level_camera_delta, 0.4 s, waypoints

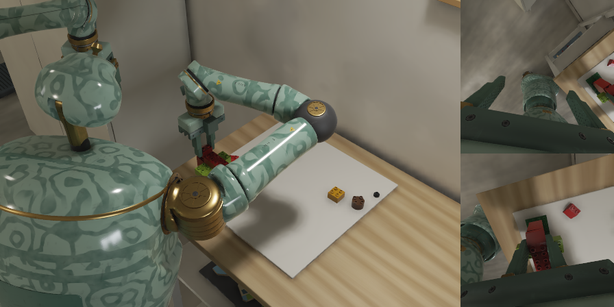R -104 922 1037, 0 100 0, 75 0 67, 30. L -374 786 1132, 0 100 0, 97 0 -25, 110. Base. Camera 1822, -3 67 74, 100 4 0

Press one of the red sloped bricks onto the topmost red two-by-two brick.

R501505498500500500470 L500500500 B500500500
